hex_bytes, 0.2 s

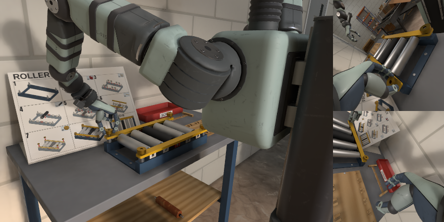R 204 182 1019, 0 100 -1, -93 0 36, 44, tips 12 11 104, 20 68 105, 5 68 105, -8 34 55. L -191 297 725, 4 100 -1, -86 3 -50, 18, tips 14 -24 104, 20 -54 105, 5 -56 105, -8 -36 47. Base. Camera 375, 1 29 96, 100 -2 0

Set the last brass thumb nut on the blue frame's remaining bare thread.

7FE8048028008008007208008008008008008008008008008008008007FF8058007DA83BD22F42800800800800800800800800800800800800800800800
